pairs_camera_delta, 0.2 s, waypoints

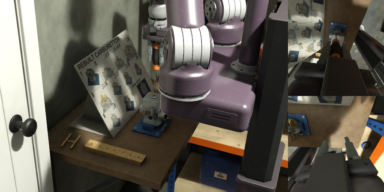R 120 -130 1658, -3 88 47, 18 -46 87, 50. L 46 -139 1481, -3 88 47, 91 22 -35, 33. Base. Camera 852, 3 -88 -48

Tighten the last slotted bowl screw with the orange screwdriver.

R: position x=+0 y=+0 z=+0 | L: position x=+2 y=+1 z=+0 rotation rx=-0.9 ry=+25.4 rz=+13.9 grip=-9 | base forward=+0 left=+0 turn_left=+0.0
